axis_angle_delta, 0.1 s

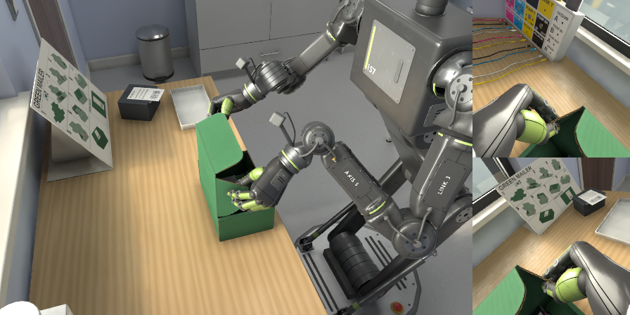R 508 -128 978, 63 50 -59, 46 -86 -22, 0, tips 15 35 125, 22 49 125, 4 50 125, -13 49 122, -28 49 109. L 512 113 979, 60 -53 -60, -51 -83 22, 0, tips 15 -38 124, 20 -52 126, 5 -53 125, -13 -52 122, -28 -50 109. Base. Camera 684 717 1641, -21 -72 -66, -96 29 -1

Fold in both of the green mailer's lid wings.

right position: -0.7 1.6 -0.7; rotation: 0.51 0.17 -0.84 11.3; thumb: 0.1 2.1 -0.7; index: -0.1 -0.7 -0.2; middle: 0.0 -0.3 -0.1; ring: 0.1 -0.5 -0.2; little: 0.0 0.0 0.0
left position: -0.8 -1.5 -0.4; rotation: -0.50 0.18 0.85 11.3; thumb: 0.2 -1.9 -0.7; index: -0.1 0.9 -0.4; middle: 0.0 0.2 -0.1; ring: 0.1 0.5 -0.2; little: 0.0 -0.1 0.0
base: 0.0 0.0 0.0
